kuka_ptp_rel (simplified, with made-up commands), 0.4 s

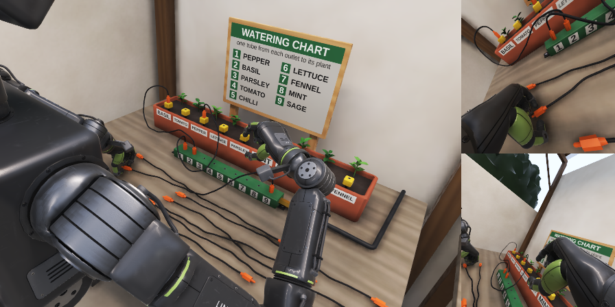R joints 24 38 -6 107 104 -56 -35, 485 -145 253, 24 73 -64, 43 51 74, 22, tips 15 21 124, 15 72 125, 7 44 74, -10 40 66, -21 39 60. L joints 69 65 -104 123 23 -68 97, 415 277 -1, 0 0 -100, -96 -28 0, 15, tips 17 -24 107, 17 -65 108, 6 -44 74, -10 -40 66, -22 -39 59. Torso joints 415. Base. Camera -97 -470 664, 70 45 -56, 58 -81 8

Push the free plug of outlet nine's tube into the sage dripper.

R: GRIP(22.1)
L: PTP_REL {A1 -0.66, A2 -0.29, A3 -0.03, A4 -0.27, A5 -1.02, A6 -0.23, A7 0.95}
L: GRIP(5.6)
L: SET_thumb({thumb_x 0.5, thumb_y -4.6, thumb_z 0.0})
L: SET_index({index_x 1.0, index_y 5.6, index_z -0.2})
